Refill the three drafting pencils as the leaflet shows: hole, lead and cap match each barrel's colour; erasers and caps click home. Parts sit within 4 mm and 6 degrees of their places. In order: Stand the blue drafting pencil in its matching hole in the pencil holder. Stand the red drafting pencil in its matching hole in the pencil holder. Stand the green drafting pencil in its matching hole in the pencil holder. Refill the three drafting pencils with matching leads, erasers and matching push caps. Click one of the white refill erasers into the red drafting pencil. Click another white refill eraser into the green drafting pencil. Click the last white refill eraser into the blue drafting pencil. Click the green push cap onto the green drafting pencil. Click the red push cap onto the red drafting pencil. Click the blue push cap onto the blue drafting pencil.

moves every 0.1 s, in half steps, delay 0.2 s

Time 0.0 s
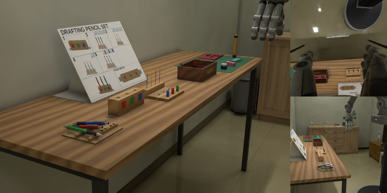C517 R613539584500600500440500420152t500408676i530590678m500590678r470590678e624389528

hold
B501500504
B505500514
B511500527
B516501540
R494500501 B519501551
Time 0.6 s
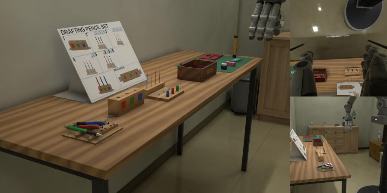C517 R606539584500600500443500418152t500408676i530590678m500590678r470590678e620389529

R496500499 B522501559
B525502566
B527502572
B528502572
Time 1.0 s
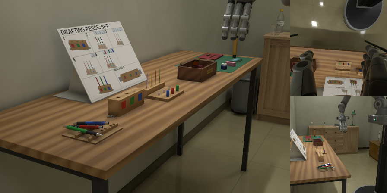C517 R574539583500600500459500409152t500408676i530590678m500590678r470590678e598389531

B527502570
B526502567
B524501561
B520501552
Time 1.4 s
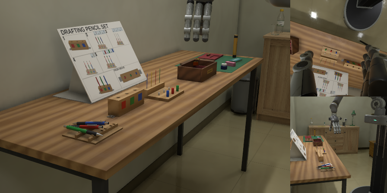C517 R537539574500600500480500402152t500408676i530590678m500590678r470590678e572389529

B516501543
B512501532
B507500518
R502500502
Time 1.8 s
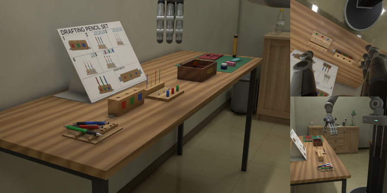C517 R515539564500600500494500400152t500408676i530590678m500590678r470590678e556389525

hold
hold
R500500500
hold
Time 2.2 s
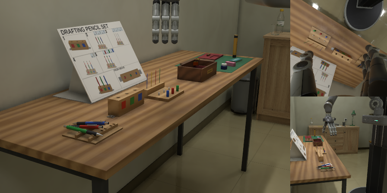C517 R515539564500600500495500400152t500408676i530590678m500590678r470590678e555389524

hold
hold
Ri500504498r500504498
Ri500515493r500515493
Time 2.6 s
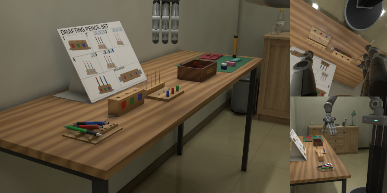C517 R515539564500600500495500400152t500408676i530590678m500590678r470590678e555389524

Ri500524487r500524487
Ri500527483r500527483
Ri500521485r500521485
hold
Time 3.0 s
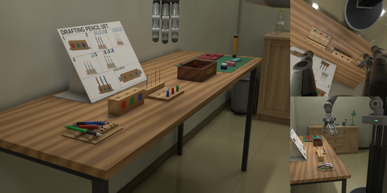C517 R515539564500600500495500400152t500407676i530617663m500590678r470617663e555389524

hold
Ri500501499r500501499
Rt500503500m500498500
R495500497t500511500m500489500
R490500494498502500500t500512500m500488500
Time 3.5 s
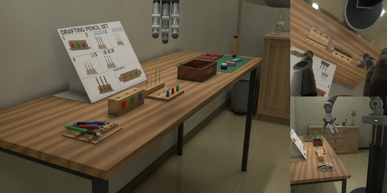C517 R515539564500600500495500400152t500409676i530624657m500588678r470624657e555389524

R473500481496506501500t500510499m500490499
R454502469494510501500t500508499m500490499
R439506454492514500500t500507500m500489500
R428510442490518500500t500507500m500488500
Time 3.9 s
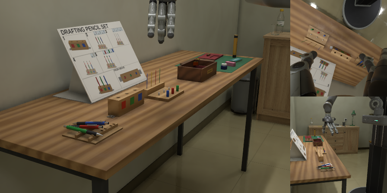C517 R509539560499600497490497401130t500422676i530625657m500574678r470625657e553390524

R427518436488518501500t500507500m500488500
R428526432488518501500t500507500m500488500
R430538429488518501500t500508500m500488500
R431546427488518501500t500508499m500488500
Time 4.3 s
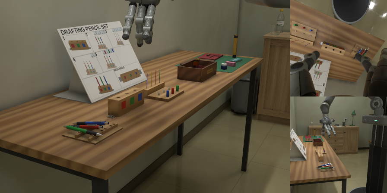C517 R493543546499599489476489404107t500430676i530625657m500559678r470625657e543394524

R437558424488518501500t500509499m500488500
R440570421488518501500t500509500m500488500
R443584416488518501500t500510500m500488500
R446594418490518500500t500510500m500488500
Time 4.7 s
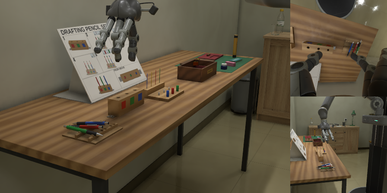C517 R477558527497598479460479410080t500440676i530625657m500543678r470625657e530405525

R455596424490516500500t500510500m500488500
R465588434492514500500t500511500m500488500
R479562458494510501500t500512500m500488500
R489534478t500512500m500488500
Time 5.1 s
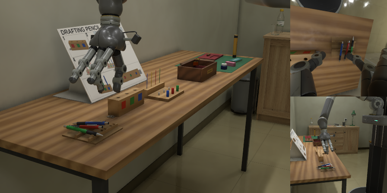C517 R468576512496596473451474417057t500450676i530625657m500530678r470625657e516422526

R496512493t500512500m500495500
Rt500512500m500495500
R500500500t500512500m500497500
Rt500512500
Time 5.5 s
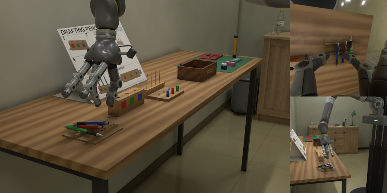C517 R466581508495596472449473418031t500466676i530625657m500520678r470625657e514427526

Rt500512500
Rt500504498i500499501m500492497r500499501
Rt500502500i500500499m500499500r500500499
Rt500503499i500499500m500496499r500499500
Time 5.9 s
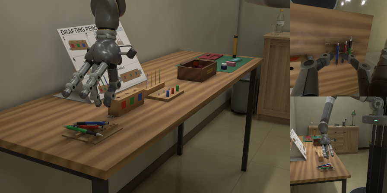C517 R466581508495596472449473418017t500476676i530625657m500517678r470625657e514427526

Rt500511497i500496504m500487495r500496504
Rt500503501i500501499m500503501r500501499
hold
Rt500498502
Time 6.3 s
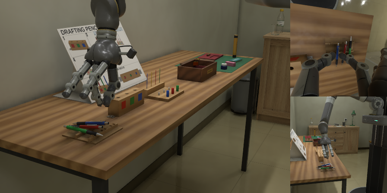C517 R466581509495596472449473418007t500482675i530623659m500511676r470623659e514427526

hold
hold
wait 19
R500506500
R498516498500502500500
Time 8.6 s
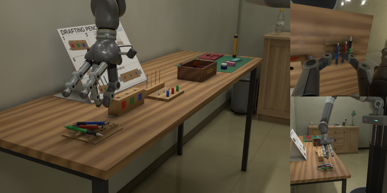C517 R466581509495596472449473418014t500480676i530624657m500518678r470624657e514427526

R495532495
R494544491500502500500
R496546491500504500500
R494540493
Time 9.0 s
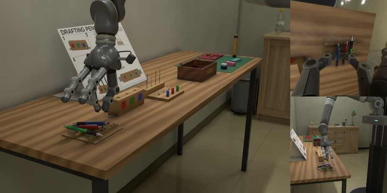C517 R465589507495596471448473419014t500480676i530624657m500518678r470624657e512432527

R497532495
R497524495500500500500
R497516497
R498508498
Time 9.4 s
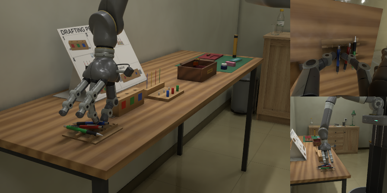C517 R464596506495596471447473420014t500480676i530624657m500518678r470624657e509439527

R500502500
hold
hold
hold
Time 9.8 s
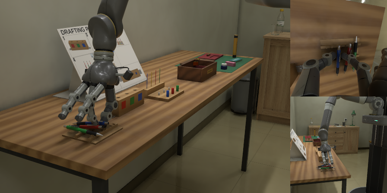C517 R464596506494596471447473420014t500480676i530624657m500518678r470624657e509440527

Rt500505500m500495500
hold
Rt500506500m500495500
Rt500501499m500498499
Rt500504498i500499502m500493497r500499502
Rt500507497i500496504m500488495r500496504
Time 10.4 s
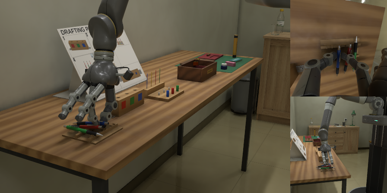C517 R464596506494596471447473420008t500484677i530624657m500515679r470624657e509440527

Rt500509496i500493506m500487494r500493506
Ri500493506m500488495r500493506
R500498500i500492506m500488495r500492506
R500494502i500492506r500492506
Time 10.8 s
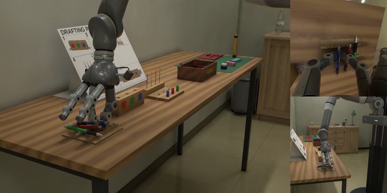C517 R464596506494596471447473420005t500484676i530620661m500513677r470620661e509440527

R503482505i500492506r500492506
R506464509i500492505r500492505e509462494
R510446518506494499500i500492505r500492505e506446480
R514436528513486495500i500493504r500493504e500432461
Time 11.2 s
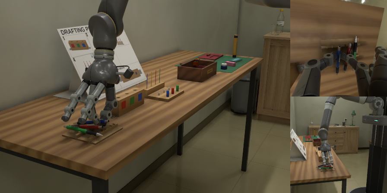C517 R465593507494596472447473420005t500484676i530611668m500513677r470611668e510436526

R519432541522474489500i500493504r500493504
R522432555533462483500
R526432562540454475500i500495502r500495502
R524430566541452471500
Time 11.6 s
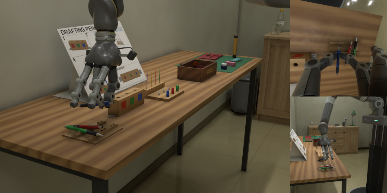C517 R469577517505599488463490408005t500484676i530601674m500513677r470601674e509420513

R525432568540450465500i500497501r500497501
R525436568539450461500i500497501r500497501
R522448565538454457500
R521466561535456454500
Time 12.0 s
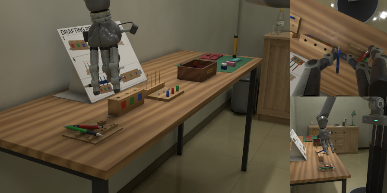C517 R476562532526594521501522402005t500484676i530596675m500513677r470596675e503413492

R519482559532458448500
R518496555529460445500
R516504554527462443500
R518506553526466441500
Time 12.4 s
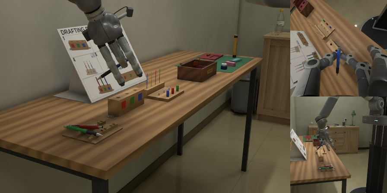C517 R480557544543576549537534414005t500484676i530595676m500513677r470595676e495425478

R518506555525470437500
R518508555523474436500
R517510552520480439500
R518514545518486443500
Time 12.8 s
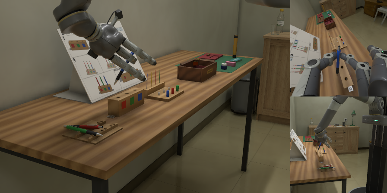C517 R484557557556543571570522432005t500484676i530595676m500513677r470595676e487450470

R513516534513490456500
R508516519509494476500
R504512509506496489500
hold
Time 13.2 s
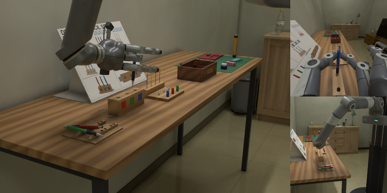C517 R488560566559512580580500440005t500484676i530595676m500513677r470595676e486471469

hold
hold
hold
hold
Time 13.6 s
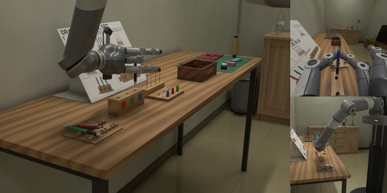C517 R488560567559510580581499441005t500484676i530595676m500513677r470595676e487473469

R500502500
R498506502
R498510502
R498514502498500500500
R500520500
